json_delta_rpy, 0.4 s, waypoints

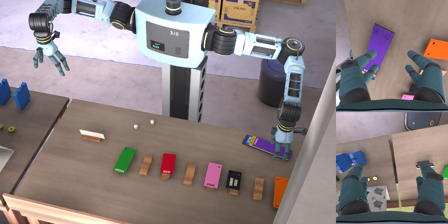R 388 -413 265, 0 0 -100, 0 100 0, 112, tips 19 -66 131, 19 66 131, -19 66 131, -19 -66 131. L 282 565 70, 0 0 -100, 95 32 0, 63, tips 19 40 131, 19 -40 131, -19 -40 131, -19 40 131. Base. Camera 1420 551 1352, -64 -27 -72, -39 92 0

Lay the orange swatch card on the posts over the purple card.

{"right": {"position": {"x": -0.1, "y": 0.0, "z": 0.0}}, "left": {"position": {"x": 56.4, "y": 21.0, "z": 0.3}, "rotation": {"roll": 0.2, "pitch": 0.1, "yaw": 30.3}, "thumb": {"thumb_x": 0.0, "thumb_y": 0.2, "thumb_z": 0.0}, "index": {"index_x": 0.0, "index_y": -0.4, "index_z": 0.0}, "middle": {"middle_x": 0.0, "middle_y": -0.4, "middle_z": 0.0}, "ring": {"ring_x": 0.0, "ring_y": 0.4, "ring_z": 0.0}}, "base": {"forward": -0.1, "left": 0.1, "turn_left": 0.0}}
